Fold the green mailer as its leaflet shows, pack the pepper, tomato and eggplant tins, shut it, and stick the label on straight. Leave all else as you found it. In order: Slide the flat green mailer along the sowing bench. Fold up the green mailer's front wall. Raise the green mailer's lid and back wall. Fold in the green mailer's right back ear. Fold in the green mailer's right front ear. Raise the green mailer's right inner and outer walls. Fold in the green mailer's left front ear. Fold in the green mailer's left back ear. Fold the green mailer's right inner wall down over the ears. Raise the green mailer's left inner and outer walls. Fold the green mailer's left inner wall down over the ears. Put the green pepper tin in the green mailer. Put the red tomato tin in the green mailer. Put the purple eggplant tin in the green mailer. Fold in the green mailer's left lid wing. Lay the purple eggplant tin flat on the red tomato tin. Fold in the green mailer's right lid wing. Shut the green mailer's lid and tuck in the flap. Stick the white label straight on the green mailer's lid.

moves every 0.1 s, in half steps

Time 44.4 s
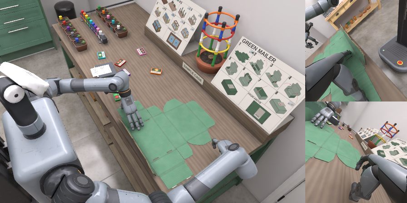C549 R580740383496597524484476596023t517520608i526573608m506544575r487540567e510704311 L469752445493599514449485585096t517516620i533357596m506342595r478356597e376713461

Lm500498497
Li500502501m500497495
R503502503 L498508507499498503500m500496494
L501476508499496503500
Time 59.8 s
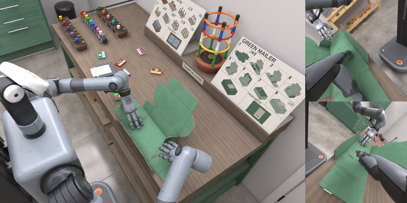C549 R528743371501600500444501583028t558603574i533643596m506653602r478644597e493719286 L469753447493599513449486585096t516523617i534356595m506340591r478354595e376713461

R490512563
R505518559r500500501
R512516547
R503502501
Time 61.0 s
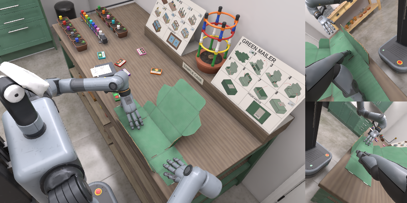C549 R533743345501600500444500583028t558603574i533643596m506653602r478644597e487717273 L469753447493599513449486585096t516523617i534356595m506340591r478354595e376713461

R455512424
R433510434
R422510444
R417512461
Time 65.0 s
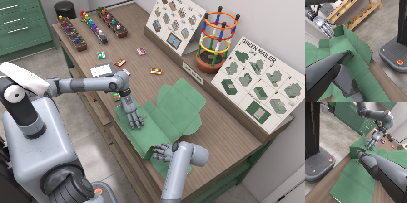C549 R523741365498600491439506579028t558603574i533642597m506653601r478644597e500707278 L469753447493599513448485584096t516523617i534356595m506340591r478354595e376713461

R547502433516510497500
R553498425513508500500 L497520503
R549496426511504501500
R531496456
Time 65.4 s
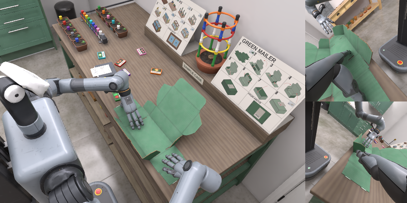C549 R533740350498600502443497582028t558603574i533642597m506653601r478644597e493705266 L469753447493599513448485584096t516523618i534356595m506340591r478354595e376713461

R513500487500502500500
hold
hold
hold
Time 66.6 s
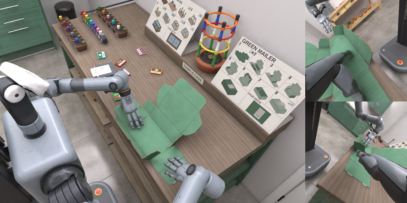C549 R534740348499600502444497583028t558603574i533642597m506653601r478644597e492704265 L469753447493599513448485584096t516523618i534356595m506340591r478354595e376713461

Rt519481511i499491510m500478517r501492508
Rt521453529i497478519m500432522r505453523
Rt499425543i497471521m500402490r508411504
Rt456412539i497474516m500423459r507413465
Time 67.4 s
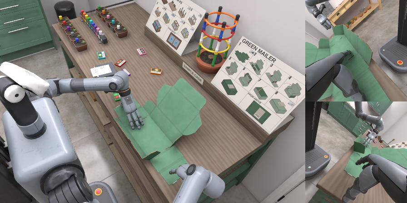C549 R534740348499600502444497583067t520491623i529606623m506544576r487541568e492704265 L469753447493599513448485584096t516523618i534356595m506340591r478354595e376713461

hold
Rr500500499
hold
Rt500504502i500494502
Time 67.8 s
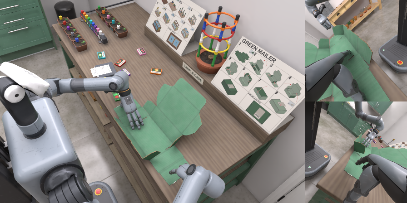C549 R534740348499600502444497583071t517487622i529606623m506544575r487540567e492704265 L469753447493599513448485584096t516523618i534356595m506340591r478354595e376713461

R501504508501500502500t500510502i499487502
R501508515503500503500t500512501i499484499
R502510518503500503500t499511500i499489497
R502510518503500503500t500510495i500490490
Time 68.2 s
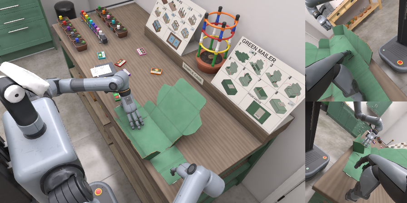C549 R534742351497600504444494582047t517502623i527588622m506544575r487540567e493705267 L469753447493599513448485584096t516523618i534356595m506340591r478354595e376713461

R501508516505500503500t500512487i499489485
R501508516505500503500t500511485i499489488
R502510518503500503500t500510489i500497494
R502510518503500503500t500503495i500497499
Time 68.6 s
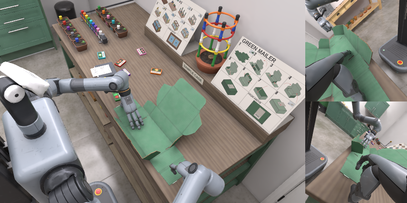C549 R534743354494600508444491582027t517516608i527576609m506544575r487540567e493707269 L469753447493599513448485584096t516523618i534356595m506340591r478354595e376713461

R501510516503500503500t500503499i500497500
R501510516503500503500i500499500
R502510518503500503500t501507499i500496499m500500498r500500498
R502510518505500503500t500501500i500499500m500500499r500500501
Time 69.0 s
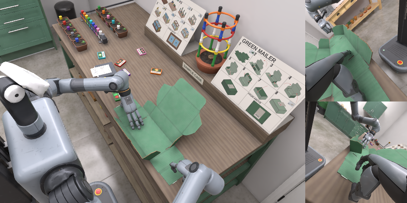C549 R534745358492599511444487582021t518520607i526573608m506544574r487540566e494709272 L469753447493599513448485584096t516523618i534356595m506340591r478354595e376713461

R500506513t500503499i500495499m500500499r500500499
Rt499499500i500501500m500500501r500500501
hold
Ri500502501
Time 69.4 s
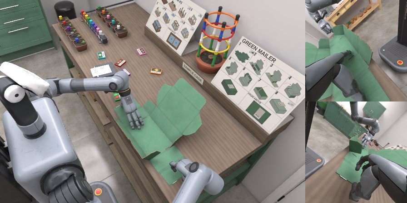C549 R534746359492599512444486582022t517520607i526573609m506544575r487540567e494710272 L469753447493599513448485584096t516523618i534356595m506340591r478354595e376713461

hold
hold
R504510505 L497522503
R503518509 L497526503
R503522509500498500500
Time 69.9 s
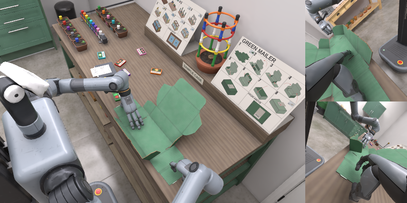C549 R534748359492599512444486581022t517520607i526573609m506544575r487540567e494710273 L469753447494599513448485584096t516523617i534356595m506340591r478354595e376713461

R505524509 Li500502502m500506508
R506524511498498501500 Lm500509512r501504505
R504522511 Lm500509512r501506507
R498514513 Li499504505m500509512r501508508
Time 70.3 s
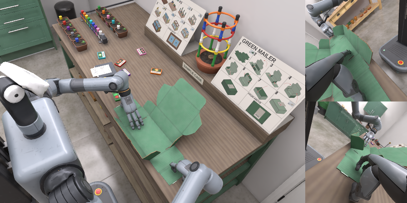C549 R534752361492599511443486581022t517520607i526573609m506544575r487540567e494712275 L469753447494599513448486584096t516524617i533356595m506341594r478355596e376713461

R492506515 Li499505506m500509512
R489506518 Li499506506m500509512r501507507
R490506520
R494506515503500501500t500500501
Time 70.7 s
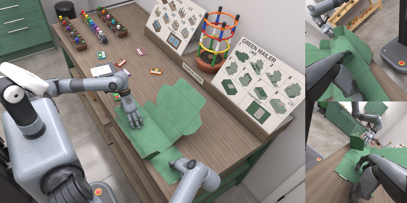C549 R533752363493599511443487581023t517518607i526573609m506544575r487540567e494712276 L469753446495599512448487585096t516525616i533358597m506343596r478357598e375713460

R496506512506500504500
R497500510509500508500t500501501
R497494510511498509500
R497490510511498509500t501502500
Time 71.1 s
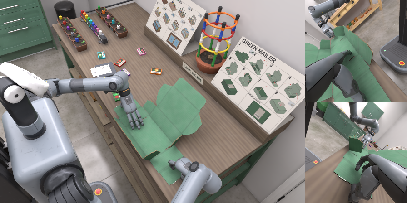C549 R533750364488598517443479580025t517516609i526573609m506544575r487540567e494713276 L469753446495599511448488585096t517525616i533358597m506343596r478357598e375714460

R497484510509500508500t501504499
R497480510506500506500
R495480510506500506500t500506498
R494480513506500506500
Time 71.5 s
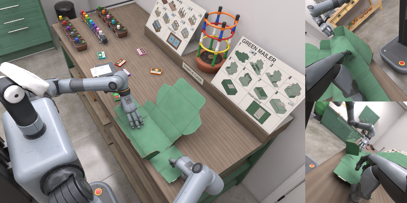C549 R532746364485596522445473579026t517516609i526573609m506544575r487540567e493713276 L469753447495599511448488585096t517526616i533359597m506343597r478358599e375714460

R492480515506500506500t500507497
R491480518506498506500 Li500499499m500500501r500498498
R489478518508498506500t501508498 L497526503i500499500m500499498r500497497
R488478521508500506500t501507498 Li500501502m500498497
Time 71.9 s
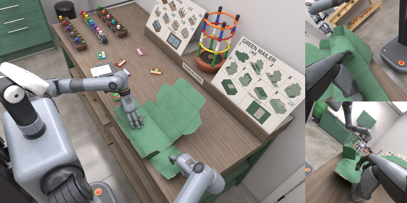C549 R531741366482595527445468577023t517518607i526573609m506544575r487540567e494713276 L469753447495599512448487584096t516525616i533356596m506342595r478355596e375713460

R486480526508500506500t501507499 L496524501503500508500i500501502m500497496r500499499
R484480527506500506500 L498524501i500503503r500500501
R481482530506498506500 Lm500501500r500502502
R479486532506498506500 L498524501
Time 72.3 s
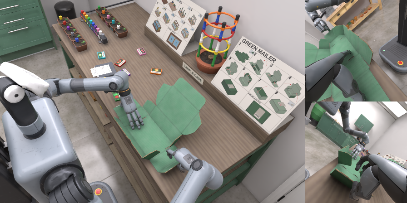C549 R528735371479593531446463575019t517523605i526573609m506544575r487540567e494714278 L469753447494599512448486584096t516525616i533356595m506340591r478354595e375713461

R484490527506500506500
R506500494501500502500t501500502
R531514460494500496500t501499503
R533536455492502496500t500497502
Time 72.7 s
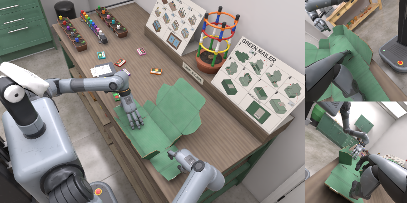C549 R530736367479593530446464576018t518523607i526573609m506544575r487540567e494714277 L469753447493599512448486584096t516525616i534356595m506340591r478354594e376713461

R525554468495502497500t499496501
R518562479497500499500
R516560484
R509538490497500499500
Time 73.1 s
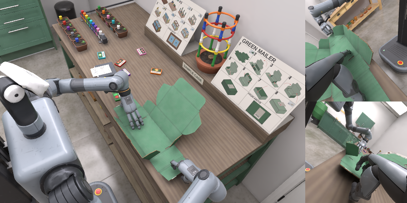C549 R533748362480594528446465577022t517520608i526573609m506544575r487540567e492715276 L469753447494599512448486584096t516525616i534356595m506340591r478354594e376713461

hold
R503502503
hold
R500502506
R490500520e503498501
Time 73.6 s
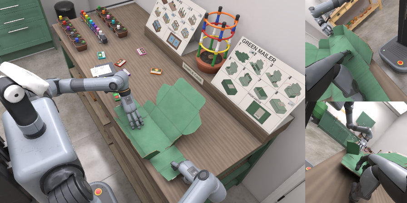C549 R533749362480594528446466577022t517520608i526573609m506544575r487540567e492715277 L469753447494599512448486584096t516525616i533356595m506340591r478354594e376713461

R482500534
R481490538503498501500 L496524501
R482480534503498503500
R486468526506500504500
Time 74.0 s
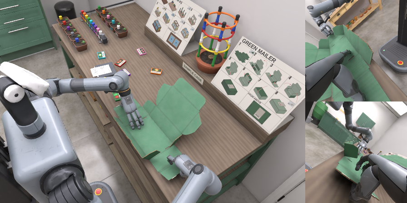C549 R529746369479594529445465576022t517520608i526573609m506544575r487540567e492716278 L469753447494599512448486584096t516525616i534356595m506340591r478354594e376713461

R489460518506500504500
R492456515506500504500
R493456517506500504500
R491452522506500506500
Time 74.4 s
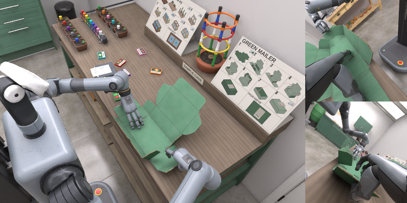C549 R527738372477592533446460575022t517520608i526573609m506544575r487540567e493715279 L469753447494599512448486584096t516525616i534356595m506340591r478354594e376713461

R484448529509500508500t500500499
R479450537506500506500
R474454543504500505500
R468458549503500503500
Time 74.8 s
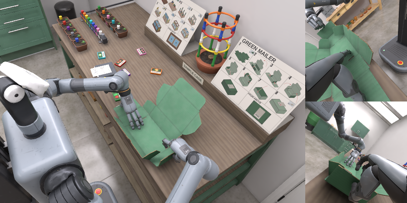C549 R522726379473589537448454572023t517519607i526573609m506544575r487540567e495715281 L469753447494599512448486584096t516525616i534356595m506340591r478354594e375713461

R466464554
R463474559
R462484562
R460496562
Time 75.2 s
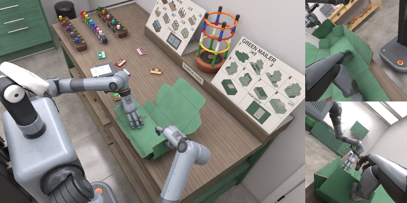C549 R513720391473589538449454572023t517519607i526573609m506544575r487540567e497716287 L469753447494599512448486584096t516525616i534356595m506340591r478354594e375713461

R463506559
R466516554
R470526548499500498500t501500501
R477540537494500496500
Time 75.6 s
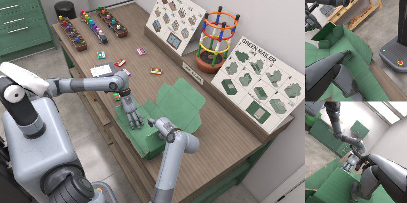C549 R505722402473589537448454572022t517520607i526573609m506544575r487540567e497718293 L469753447494599512448486584096t516525616i534356595m506340591r478354594e375713461

R486552526489500493500t501500501
R496558512483500489500
R503554501481500487500
R511514490489500493500t500495502
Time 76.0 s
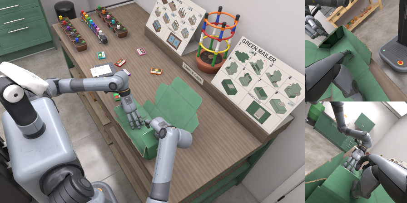C549 R503731405481594528445466576015t518527606i526573609m506544575r487540567e499717296 L469753447494599512448486584096t515525616i534356595m506340591r478354594e376713461

R519474481501502502500t500491502e509488482
R523446475501502502500t500491502e517476482
R523436473489500493500t499494501 L498524501
R513444483478498486500
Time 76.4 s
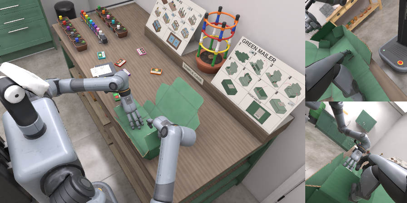C549 R507721400484596524444471578025t518517608i526573609m506544575r487540567e503712293 L469753447493599512448486584096t516525616i534356594m506340591r478354594e376713461

R500458494473500482500
R492466503470500481500t500501500
R489472506470500481500t500502499 L496524501
R494484506481500487500t500503499
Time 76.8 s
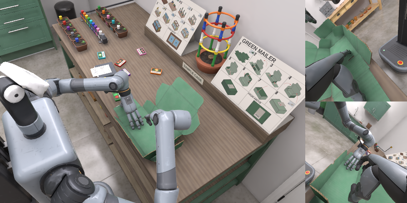C549 R506713398498600503442497582025t517517608i526573609m506544575r487540567e511701299 L469753447494599512448486584096t516525616i534356594m506340591r478354594e376713461

R501496504 L498524501
Rt500502500
R503502503 L496524501
hold
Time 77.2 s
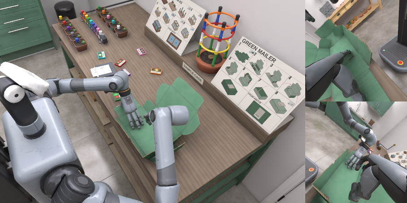C549 R506713398500600500442500582022t517519608i526573609m506544575r487540567e512700300 L469753447494599512448486584096t516525616i534356594m506340591r478354594e376713461

hold
hold
R503502503
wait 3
Rt500498503i500504505m500500504
Rt499490511i501514513m500502520
Rt499478515i502525514m500523541
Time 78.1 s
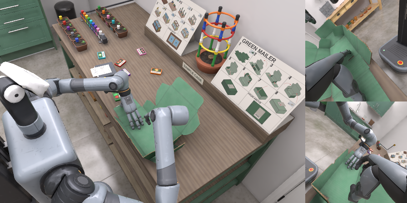C549 R506713398500600500442500582034t517513616i527584620m506544590r487540567e512700300 L469753447494599512448486584096t516525616i534356594m506340591r478354594e376713461

Rt500474510i502526507m500555542
Rt501479502m500553526
Rm500535508
Rt500495499i500502500m500517500
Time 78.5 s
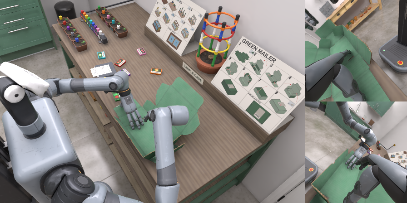C549 R506713398500600500442500582096t517488622i529605623m506601626r487540567e512700300 L469753447494599512448486584096t516525616i534356594m506340591r478354594e376713461

hold
hold
hold
R482522536t500503501i500498501m500498500
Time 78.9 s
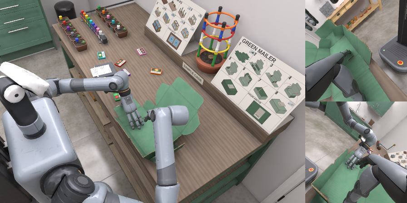C549 R506713399500600500442500582096t517487622i529606623m506607625r487540567e512700300 L469753447493599513448486584096t516525616i534356594m506340591r478354594e376713461

R465544565t500508502i499492502m500492500
R469570559t500511501i499489501m500489499
R484592533t500510501i499490500m500489500
R496604512t500511500i499493499m500488500
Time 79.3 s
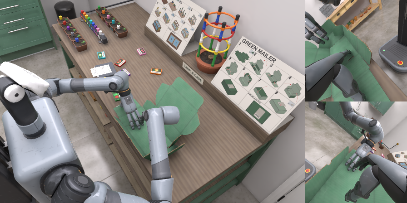C549 R500729409500600500442500582078t517499624i528593625m506594625r487540567e509705307 L469753447493599513448486584096t516525616i534356594m506340591r478354594e376713461

R503604501t500512500i499492499m500488500 L498524501
R504592501t500502500i500500499m500499500
R503578501t500512500i500494500m500495499r500500498
R503558501t500503500i500497500m500496500r500500499
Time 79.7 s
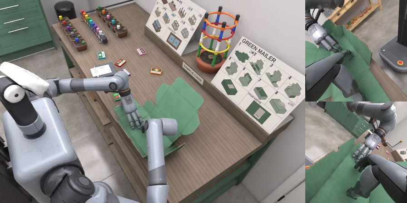C549 R500747409499600500442500582059t517510624i527587625m506586624r487540566e505712304 L469753447494599512448486584096t516525616i534356594m506340591r478354594e376713461

R503538501499500498500t500503500i499494500r500500501
R503524501t500508499i500494500m500495500r500501500
Rt500520498i499490500m500491499r500500497
Rt499501500i500499500m500501500r500500501 L499524503
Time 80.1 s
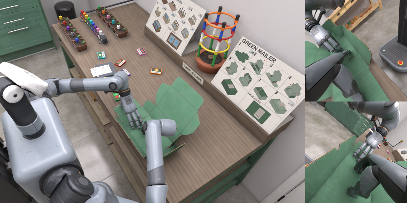C549 R500748409501600500442501582051t517513623i527583625m506578624r487541565e504712305 L469753447494599513448486584096t516525616i534356594m506340591r478354594e376713461

Rm500504500r500499502
Rt499497500r500500502 L499520503
Ri500501500m500501500 L497496503501496504500
R504522499t499497500 L492470507501492504500
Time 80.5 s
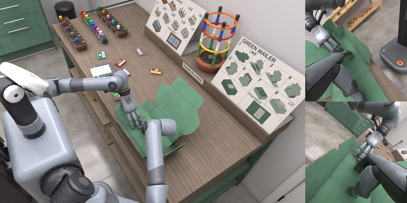C549 R500748409501600500442501581054t517512623i527581624m506583624r487540567e504712305 L468752447492599513446485583096t516519619i533358597m506341592r478355596e375713461

L480456528501492502500t501494503i500501502m500504506r500502503
Ri500503501 L466456550498496501500t500499500i500499499m500504506r500500501
Rt499497501m500501501 L453470567497498499500t500501500m500504507
L444484578497498499500m500503505
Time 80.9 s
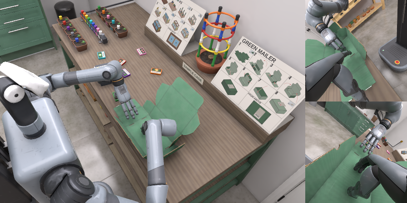C549 R500748409501600500442500581054t517511623i527581625m506583625r487540567e504712305 L459743458493599512444486581096t517516621i533358597m506345599r478356597e368708462

Ri500504500 L435490575497500499500r500499498
L428494560m500501501r500498497e444486483
Ri500505500 L420502519498500501500m500501500r500497496
Rt498497500 L416510478
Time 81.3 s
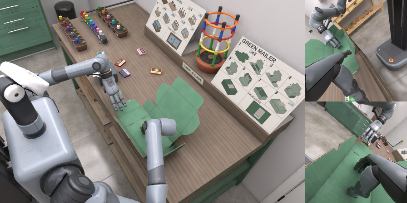C549 R500748409501600500442501581055t518511624i527583625m506582625r487540567e505712305 L442742466494599510444489582096t517516620i533358597m506348602r478355597e355705458

Rm500501500 L414514453r500496495
L421516442
L449516431r500499498
Rt497496500 L481516426r500500501
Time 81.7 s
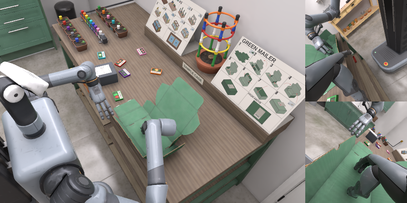C549 R500748409501600500442501582056t517511624i527583625m506583624r487540567e504712305 L428745453494599510444488582096t517516621i533358597m506348601r478353594e338704445

L522514435r500502502
L556510454499500503500r500501501
L569506487r500498498
L567502517
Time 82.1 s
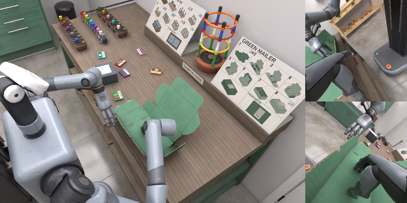C549 R500748409501600500442501582056t516510624i527582625m506583624r487540567e504712305 L438747446493599510444487582096t517516621i533358597m506348601r478356598e343705449

Rt499498500i500503499 L563500529r500496495
L561498530r500496495
Ri500503500 L562490527
Rt500499501i500500501 L563484523r500497495
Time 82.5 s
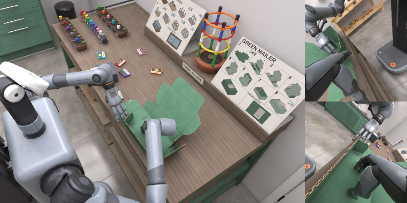C549 R500748410501600500442501582058t516509623i527585624m506582624r487540567e505712305 L451745452493599510444488582096t517516621i533358597m506348601r478353594e356707458

Rt500500501i500499501 L565480518499502498500r500497495
L566480509500506500500
Rt501503500i500498500m500499500 L569486491500514500500m500500501r500502503
Rt501510500i500495500m500496500r500500498 L567492473500522500500m500501502r501505506
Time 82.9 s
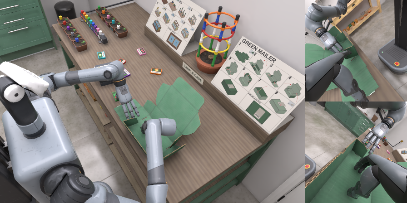C549 R500748410501600500442501582058t516509624i527584625m506583624r487540567e505712305 L465741452493599511450488586096t517516621i533358597m506349603r478352592e371708464

Rt502517499i499492500m500492499r500500497 L554502459500524500500m500501502r501504506
Rt502520498i499490500m500492499r500500497 L536510450499522498500i500499499m500499499r500502503
Rt501517498i499491499m500496499r500500497 L512518449499512498500i500498497m500498498
Rt501511499i500494499m500501500r500500497 L497516461i500497497r500501501
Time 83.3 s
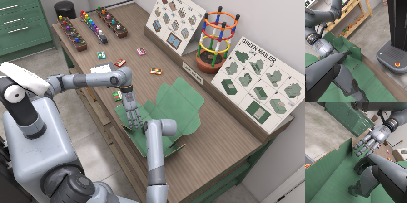C549 R500748409501600500442501582044t516516623i527580624m506575623r487540563e505712305 L470744441495599511462488591096t517516621i533357596m506347602r478355597e381710464

Rt501504500i500497500m500504501r500500497 L497502503500498500500i500497497m500499499
Rt501500500i500501500m500505501r500500497 L502488548500494500500e497494503
Rt501499500 L486484566498482501500i500499499
Rt501498500i500503500m500503500r500501499 L467490564501474502500i500499498
